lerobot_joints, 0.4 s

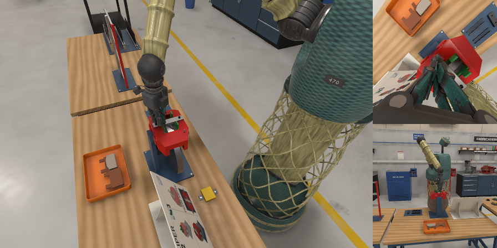R joints 144 39 1 113 124 38 108, 638 -438 363, 0 1 -100, -99 -11 0, 4. Torso joints 804. Base. Camera 986 34 944, -51 -47 -72, -68 73 1
{"j1.pos": 143.6, "j2.pos": 38.8, "j3.pos": 1.4, "j4.pos": 113.4, "j5.pos": 124.4, "j6.pos": 38.4, "j7.pos": 108.5, "grip.pos": 4, "t1.pos": 804.4, "forward.pos": 0.0, "left.pos": 0.0, "turn_left.pos": 0.0}

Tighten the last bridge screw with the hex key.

{"j1.pos": 143.3, "j2.pos": 36.1, "j3.pos": 0.0, "j4.pos": 113.1, "j5.pos": 127.4, "j6.pos": 36.6, "j7.pos": 118.0, "grip.pos": 0, "t1.pos": 804.4, "forward.pos": 0.0, "left.pos": 0.0, "turn_left.pos": 0.0}
